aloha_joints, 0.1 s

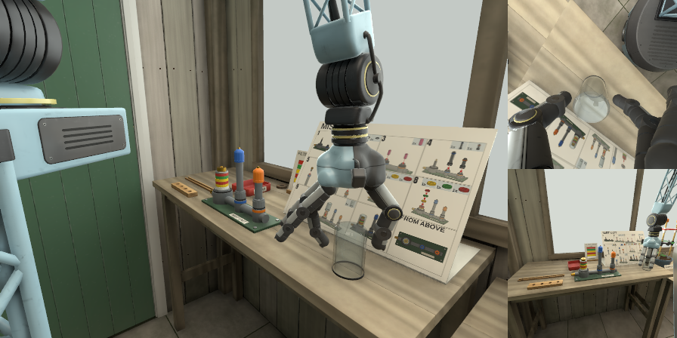R joints 76 40 12 124 -35 16 -126, 277 -498 73, 0 -7 -100, -4 100 -7, 74, tips 0 -50 176, 30 124 157, 0 48 178, -30 124 157. Torso joints 544. Camera -216 -461 312, 93 28 -23, 28 -96 -1
[1.323, 0.700, 0.208, 2.156, -0.603, 0.283, -2.199, 0.49, 0.000, -0.050, 0.176, 0.030, 0.124, 0.157, 0.000, 0.048, 0.178, -0.030, 0.124, 0.157, 0.544]

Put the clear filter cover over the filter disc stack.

[1.323, 0.700, 0.207, 2.156, -0.604, 0.283, -2.198, 0.44, 0.000, -0.045, 0.170, 0.030, 0.124, 0.157, 0.000, 0.043, 0.172, -0.030, 0.124, 0.158, 0.544]
